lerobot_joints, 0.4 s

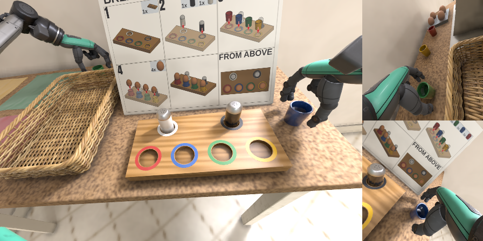R joints 119 60 -86 123 -105 68 -137, 544 -121 841, 0 1 -100, 91 41 0, 68, tips 15 5 124, 23 89 125, 7 89 125, -10 40 66, -22 39 60. L joints 117 60 -84 37 113 -77 -57, 652 546 841, 0 0 -100, -84 54 0, 69, tips 15 -4 124, 24 -89 126, 6 -88 125, -10 -41 66, -21 -39 60. Torso joints 81. Base. Head 19 28. Camera 245 30 1094, 61 29 -74, 30 -95 -12
{"right_j1.pos": 119.0, "right_j2.pos": 59.6, "right_j3.pos": -86.4, "right_j4.pos": 122.8, "right_j5.pos": -105.4, "right_j6.pos": 67.9, "right_j7.pos": -137.0, "right_grip.pos": 71, "right_thumb_x.pos": 15.4, "right_thumb_y.pos": 5.2, "right_thumb_z.pos": 124.2, "right_index_x.pos": 23.5, "right_index_y.pos": 88.6, "right_index_z.pos": 125.5, "right_middle_x.pos": 6.7, "right_middle_y.pos": 88.6, "right_middle_z.pos": 125.2, "right_ring_x.pos": -9.9, "right_ring_y.pos": 40.2, "right_ring_z.pos": 65.9, "right_little_x.pos": -21.6, "right_little_y.pos": 39.4, "right_little_z.pos": 59.5, "left_j1.pos": 116.9, "left_j2.pos": 60.0, "left_j3.pos": -83.8, "left_j4.pos": 37.2, "left_j5.pos": 113.4, "left_j6.pos": -77.4, "left_j7.pos": -56.9, "left_grip.pos": 72, "left_thumb_x.pos": 15.1, "left_thumb_y.pos": -4.5, "left_thumb_z.pos": 124.4, "left_index_x.pos": 23.9, "left_index_y.pos": -88.9, "left_index_z.pos": 125.9, "left_middle_x.pos": 6.2, "left_middle_y.pos": -88.3, "left_middle_z.pos": 125.4, "left_ring_x.pos": -9.8, "left_ring_y.pos": -40.6, "left_ring_z.pos": 65.9, "left_little_x.pos": -21.1, "left_little_y.pos": -38.7, "left_little_z.pos": 59.8, "t1.pos": 81.0, "forward.pos": 0.0, "left.pos": 0.0, "turn_left.pos": 0.0, "pan.pos": 19.1, "tilt.pos": 27.6}

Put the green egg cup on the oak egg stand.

{"right_j1.pos": 119.0, "right_j2.pos": 59.6, "right_j3.pos": -86.4, "right_j4.pos": 122.8, "right_j5.pos": -105.4, "right_j6.pos": 67.9, "right_j7.pos": -137.0, "right_grip.pos": 55, "right_thumb_x.pos": 15.0, "right_thumb_y.pos": 13.6, "right_thumb_z.pos": 124.2, "right_index_x.pos": 23.5, "right_index_y.pos": 80.6, "right_index_z.pos": 125.5, "right_middle_x.pos": 6.6, "right_middle_y.pos": 80.3, "right_middle_z.pos": 125.2, "right_ring_x.pos": -9.9, "right_ring_y.pos": 40.2, "right_ring_z.pos": 65.8, "right_little_x.pos": -21.4, "right_little_y.pos": 39.1, "right_little_z.pos": 59.5, "left_j1.pos": 117.0, "left_j2.pos": 60.0, "left_j3.pos": -83.8, "left_j4.pos": 37.2, "left_j5.pos": 113.4, "left_j6.pos": -77.4, "left_j7.pos": -56.9, "left_grip.pos": 58, "left_thumb_x.pos": 15.2, "left_thumb_y.pos": -12.1, "left_thumb_z.pos": 124.4, "left_index_x.pos": 23.9, "left_index_y.pos": -84.3, "left_index_z.pos": 125.8, "left_middle_x.pos": 6.2, "left_middle_y.pos": -79.9, "left_middle_z.pos": 125.4, "left_ring_x.pos": -9.8, "left_ring_y.pos": -41.0, "left_ring_z.pos": 65.7, "left_little_x.pos": -20.9, "left_little_y.pos": -38.6, "left_little_z.pos": 59.8, "t1.pos": 81.0, "forward.pos": 0.0, "left.pos": 0.0, "turn_left.pos": 0.0, "pan.pos": 19.1, "tilt.pos": 27.6}
